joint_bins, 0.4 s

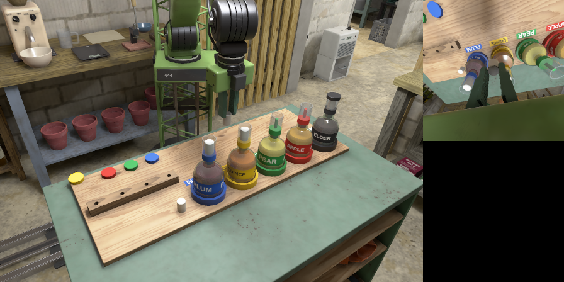R joints -9 34 100 -1 47 -20, 836 126 205, 0 -1 -100, -49 87 -1, 21. Torso joints 649. Base. Camera 1564 29 638, -82 6 -58, 6 100 2

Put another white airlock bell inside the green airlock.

105 123 127 128 135 151 0 128 128 128 128
